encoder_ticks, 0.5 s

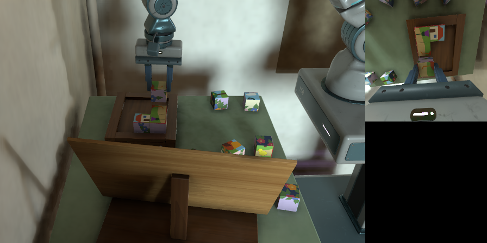R joints 7 35 15 95 -12 51 -72, 601 38 107, 1 -1 -100, 100 -8 1, 39. Torso joints 399. Camera 614 897 612, -7 -81 -58, -100 7 3
2123,2447,2219,3128,1917,2628,1227,39,399

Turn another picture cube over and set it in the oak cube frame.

2127,2456,2219,3134,1919,2613,1224,29,399
